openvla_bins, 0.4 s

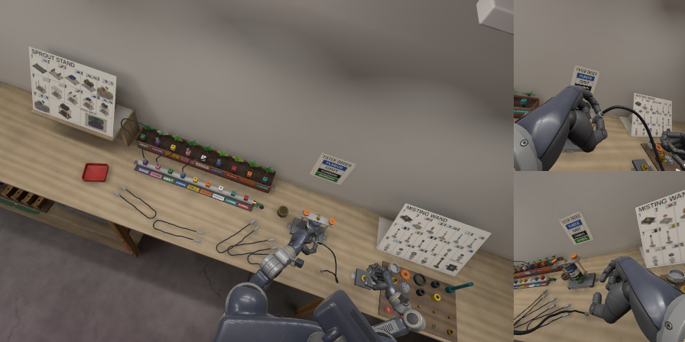R 452 429 1284, -82 -12 56, 45 -73 51, 12, tips 18 28 106, 17 66 108, 6 43 74, -10 40 66, -21 39 59. L 244 287 1230, 80 26 54, -14 96 -25, 2, tips 17 -35 106, 20 -58 108, 7 -45 62, -10 -43 56, -22 -41 50. Base. Camera 1471, 15 -51 -85

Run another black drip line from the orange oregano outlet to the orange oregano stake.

99 119 141 128 128 128 32 128 128 128 128 128 128 128 128 128 128 128 128 128 128 128 132 93 73 90 133 110 0 129 128 127 128 130 126 128 128 128 128 128 128 128 128 128 128 128 128
